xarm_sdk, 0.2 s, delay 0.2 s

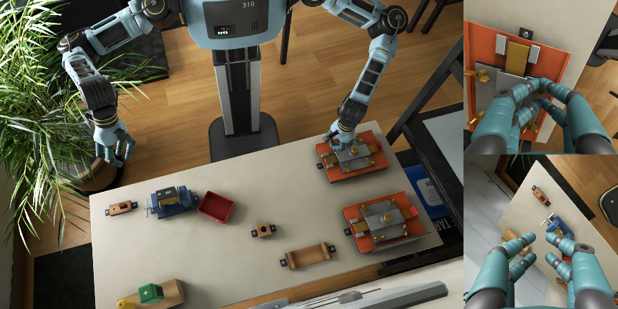R 492 -394 330, 31 -12 -94, -75 58 -32, 14, tips 19 -15 131, 19 15 131, -19 15 131, -19 -15 131. L 405 325 58, 0 0 -100, -91 -40 0, 0, tips 19 3 130, 19 -7 131, -19 -3 130, -19 7 131. Base. Camera 925 -53 1138, -44 -2 -90, 11 99 -7
right.set_servo_cartesian([491.6, -394.3, 329.7, -161.3, 4.8, -125.8])
right.set_gripper_position(105)
right.move_thumb(19.0, -14.8, 131.1)
right.move_index(18.6, 15.1, 131.3)
right.move_middle(-18.6, 15.0, 131.0)
right.move_ring(-18.6, -15.0, 131.0)
left.set_servo_cartesian([404.5, 324.8, 58.1, 179.7, 0.0, -66.2])
left.set_gripper_position(0)
left.move_thumb(19.4, 2.7, 129.8)
left.move_index(18.6, -6.8, 130.7)
left.move_middle(-18.6, -3.0, 129.7)
left.move_ring(-18.6, 6.6, 130.5)
base.move(0.0, 0.0, 0.0)

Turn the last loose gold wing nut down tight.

right.set_servo_cartesian([491.5, -394.1, 329.8, -161.4, 4.9, -125.8])
right.set_gripper_position(107)
right.move_thumb(19.0, -14.7, 131.1)
right.move_index(18.6, 15.9, 130.9)
right.move_middle(-18.6, 14.9, 131.0)
right.move_ring(-18.6, -15.3, 130.7)
left.set_servo_cartesian([404.9, 325.3, 82.2, 179.6, 0.1, -42.8])
left.set_gripper_position(85)
left.move_thumb(18.8, 15.8, 131.0)
left.move_index(18.6, -15.6, 130.6)
left.move_middle(-18.6, -15.1, 130.9)
left.move_ring(-18.6, 15.4, 131.3)
base.move(-0.2, -0.1, 0.0)
